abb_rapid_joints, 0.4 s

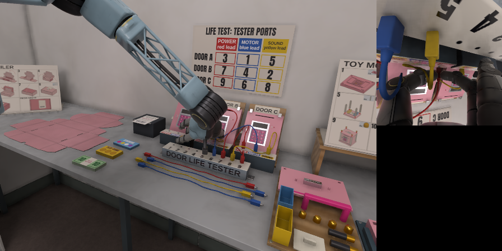R joints -70 79 -50 100 -38 -69 -35, 665 562 73, 26 75 -61, -94 34 2, 5, tips 0 -16 158, 30 102 174, 0 12 160, -30 95 176. Torso joints 590. Base. Camera 375 -188 402, 27 90 -34, 96 -27 5
MoveAbsJ [-70.4,78.6,-49.7,100.4,-38.3,-69.4,-35.4], vmax, fine, tool0;
g_MoveTo 4.6;
Set_thumb [0.0,-15.8,157.5];
Set_index [30.3,102.3,173.8];
Set_middle [0.0,12.1,160.5];
Set_ring [-30.3,94.7,176.4];
Set_torso [589.9];
Set_base [0.0,0.0,0.0];

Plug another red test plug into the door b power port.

MoveAbsJ [-70.7,79.0,-49.7,100.3,-38.0,-68.7,-34.9], vmax, fine, tool0;
g_MoveTo 0.0;
Set_thumb [0.0,-0.5,148.3];
Set_index [30.3,106.9,170.5];
Set_middle [0.0,-14.2,142.6];
Set_ring [-30.3,94.2,176.7];
Set_base [0.0,0.1,0.0];
